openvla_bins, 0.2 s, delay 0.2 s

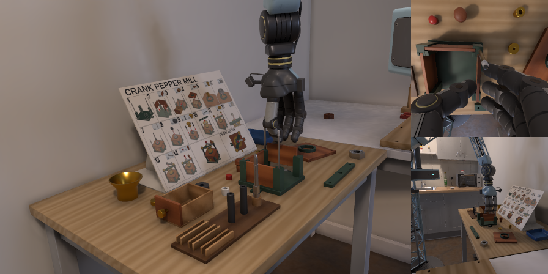R 204 -9 962, 9 94 33, 66 -30 69, 7, tips 0 -16 176, 30 14 178, 0 14 178, -30 14 178. Base. Camera 1212, -6 -96 -28

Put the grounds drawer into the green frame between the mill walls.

103 113 104 124 78 115 45 128 128 128 128 128 128 128 128 128 128 128 128 128 128 128
